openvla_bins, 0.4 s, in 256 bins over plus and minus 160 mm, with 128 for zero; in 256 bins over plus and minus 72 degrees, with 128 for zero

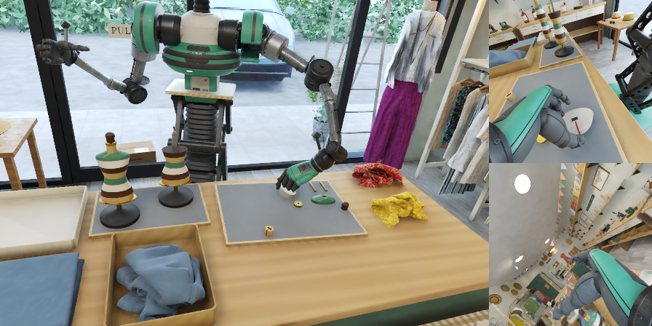R -543 -357 1034, 80 19 -57, -59 13 -80, 96, tips 15 -12 123, 21 106 124, 4 106 125, -13 107 122, -28 104 102. L 161 81 1236, -22 61 76, 93 -11 35, 46, tips 15 -4 125, 15 -88 126, 7 -43 74, -10 -40 66, -21 -39 60. Base. Camera 697, 7 -88 -48

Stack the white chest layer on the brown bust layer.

128 128 128 128 128 128 255 128 128 128 128 128 128 128 128 128 128 128 128 128 128 128 127 137 133 128 128 128 41 128 119 128 128 139 128 128 128 128 128 128 128 128 128 128 128 128 128
